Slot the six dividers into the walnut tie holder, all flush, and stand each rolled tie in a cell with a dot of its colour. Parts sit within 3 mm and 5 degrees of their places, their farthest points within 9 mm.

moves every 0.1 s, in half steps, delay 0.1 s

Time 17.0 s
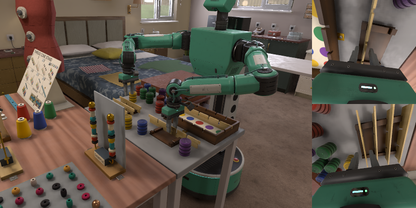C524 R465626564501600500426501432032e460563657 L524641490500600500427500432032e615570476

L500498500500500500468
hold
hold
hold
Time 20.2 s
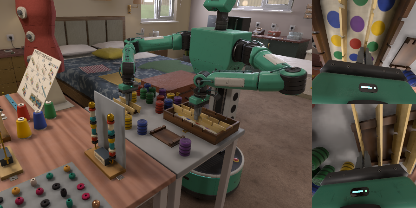C524 R464641565501600500426501432004e460570656 L558637513499600501427500432004e641567473

L500518504498500500513
L502510502
hold
hold
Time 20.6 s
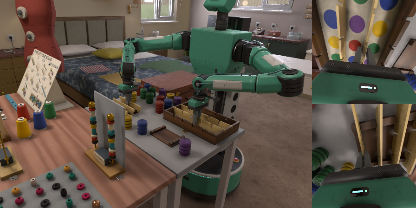C524 R464641564501600500426501432004e460570656 L558640514500600500427500432017e640569473

L500488500
L500450500
L500416502
L502428504
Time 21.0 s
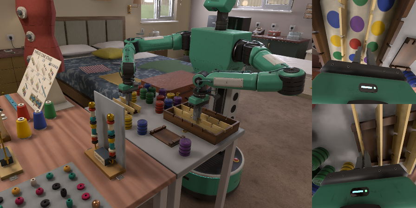C524 R464641564501600500426501432004e460570656 L558634513500600500427500432017e640567473

L500464502500500500483
L500494500e494490500
L500508500e494496500
L500518502
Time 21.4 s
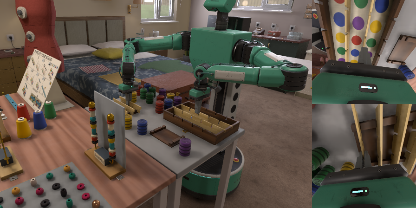C524 R464641564501600500426501432004e460570656 L558628514500600500427500432000e641563472

L502526502
L502532502
L500532502
L500532502
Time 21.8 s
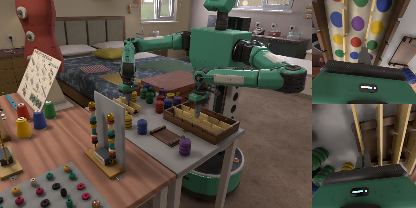C524 R464641564501600500426501432004e460570656 L558633514500600500427500432000e640565473

L502534504
L502536504
R500500500
hold
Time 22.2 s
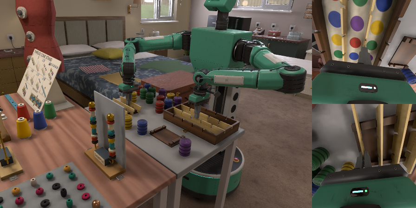C524 R465641565501600500426500432004e460570656 L558634513499600499427498432000e640566473

hold
R500472500 L504498502
R500442500500500500500 L508464498502500498532
R504412500498508500500 L525440477
